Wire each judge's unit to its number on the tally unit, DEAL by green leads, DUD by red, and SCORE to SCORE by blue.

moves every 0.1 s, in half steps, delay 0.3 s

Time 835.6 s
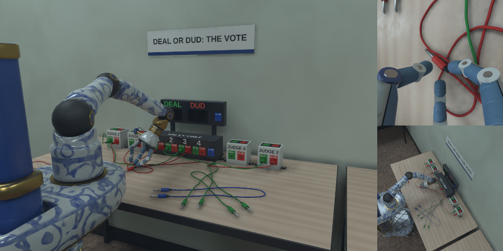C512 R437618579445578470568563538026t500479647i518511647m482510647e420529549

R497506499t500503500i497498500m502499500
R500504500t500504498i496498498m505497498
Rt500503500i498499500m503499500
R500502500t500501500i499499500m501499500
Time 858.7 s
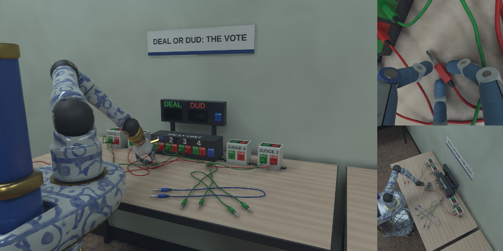C512 R453622601527578557466563430024t500480647i518509647m484511646e387516538

Rt500503499i495500499m500498500
R499512503t500506498i491497497m505496498
R499512503t500509496i487495494m510495495
Rt500508497i489496495m509496496
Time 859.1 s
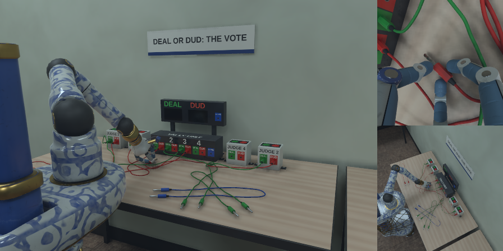C512 R453623600533578554459563434022t500481647i518508647m485509646e385515537

Ri490498496m509498497
Rt500506498
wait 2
R500500500m509498496
R500490500
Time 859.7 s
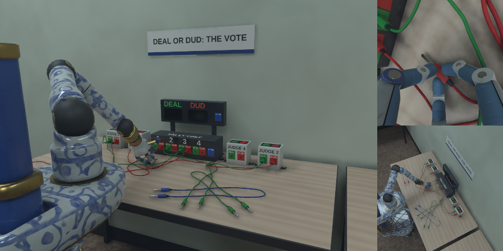C512 R453624601533578554459563434011t500486645i512504644m488505644e385516537

R500476500
R500460500t500502499i489497495
R502462499m510497495
Rt500501499
Rm510498495
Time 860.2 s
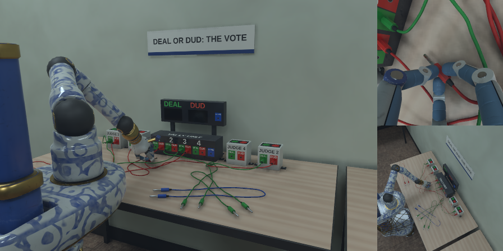C512 R453619601533578554459563434009t500489644i512504645m488505644e386511536

hold
Rt500501500i489498495
R504488499i488498494m511498495
R514468500504496499500t500502499m512498494
